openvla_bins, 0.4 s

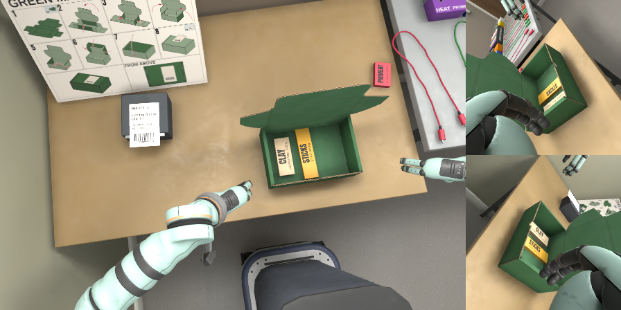R 418 32 820, 9 0 100, -98 -19 9, 63, tips 13 1 104, 17 77 105, 3 77 105. L -7 92 810, -15 4 99, -87 46 -15, 46, tips 12 -10 104, 18 -68 105, 4 -69 105. Base. Camera 1810, 0 -20 -98

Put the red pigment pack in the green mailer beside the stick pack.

127 121 133 126 128 128 202 128 128 128 128 128 128 128 128 128 127 121 133 126 128 128 144 128 128 128 128 128 128 128 128 128 172 127 128
